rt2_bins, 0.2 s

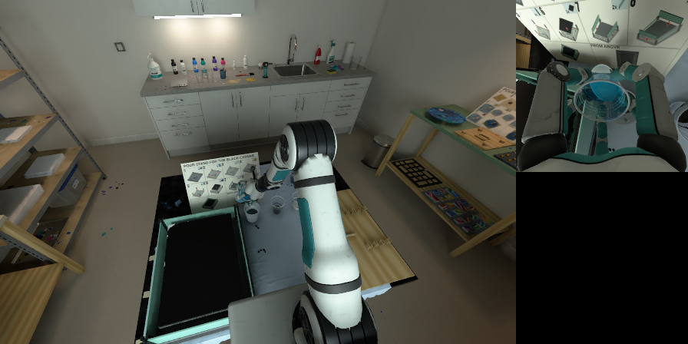R 666 85 171, 44 42 -80, -59 -54 -60, 61, tips 0 -38 146, 36 -11 146, 22 32 147, -23 31 146, -36 -11 146. Base. Camera 23 169 961, 70 -16 -70, -23 -97 0

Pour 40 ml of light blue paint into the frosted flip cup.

0 135 111 129 115 140 130 181 128 128 128 128 128 128 128 128 128 128 128 128 128 128 128 128 128 128
